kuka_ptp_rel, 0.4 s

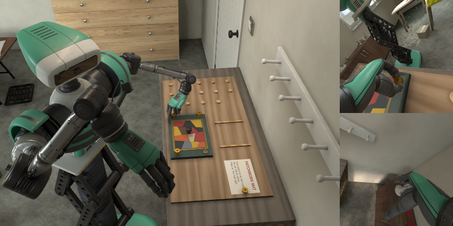R joints 120 43 -66 65 -103 106 -160, 508 -305 691, 0 0 -100, 100 0 0, 96, tips 15 -12 123, 21 106 124, 4 106 125, -13 107 122, -28 104 102. L joints -40 57 28 76 94 -99 -140, 138 541 60, -2 -4 -100, 33 94 -4, 20, tips 17 -29 124, 23 -64 125, 6 -64 125, -10 -41 56, -22 -41 52. Torso joints 442. Base. Camera 797 -716 1319, -36 66 -66, 89 45 -4

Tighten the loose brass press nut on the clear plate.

R: PTP_REL {A1 0.07, A2 -0.05, A3 0.02, A4 0.34, A5 0.03, A6 0.15, A7 0.32}
L: PTP_REL {A1 -1.90, A2 13.12, A3 -13.99, A4 10.03, A5 -8.60, A6 2.48, A7 -25.58}
L: GRIP(3.9)
L: SET_thumb({thumb_x -1.3, thumb_y 0.1, thumb_z 0.1})
L: SET_index({index_x -0.1, index_y 1.7, index_z 0.2})
L: SET_ring({ring_x 0.4, ring_y -1.7, ring_z -0.7})
